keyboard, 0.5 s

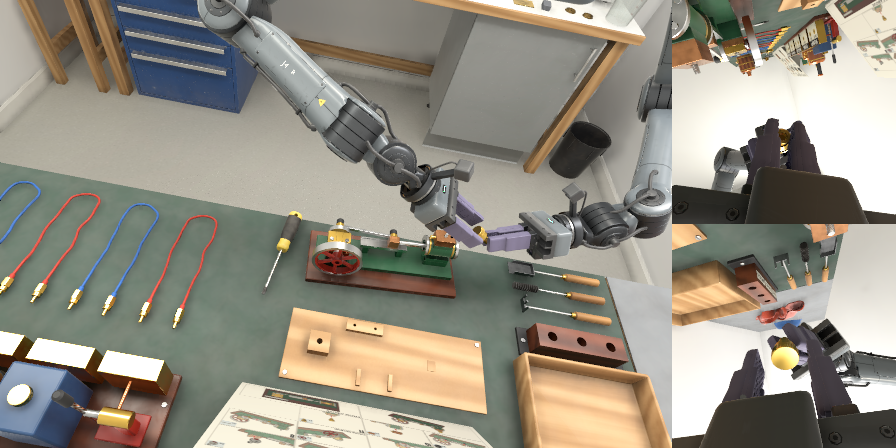R 321 550 434, 83 51 -21, 25 0 97, 42. L 364 571 427, -98 18 -13, 4 -44 -90, 12. Base. Camera 768, 10 79 60, 99 -13 0

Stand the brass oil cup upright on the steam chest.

R> d3 f2 s1 x40 L> x11
